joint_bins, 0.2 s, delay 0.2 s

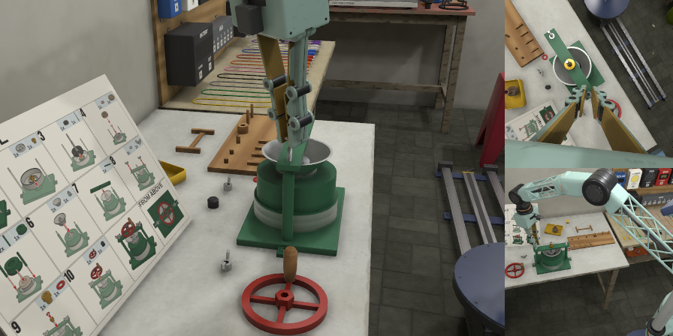R joints -48 56 64 -1 70 -1, 666 684 214, -10 -14 -98, -76 65 -2, 14. Torso joints 145. Camera 560 1462 517, 19 -88 -43, -98 -21 -1

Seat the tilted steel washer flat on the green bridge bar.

127 143 97 127 161 128 18 128
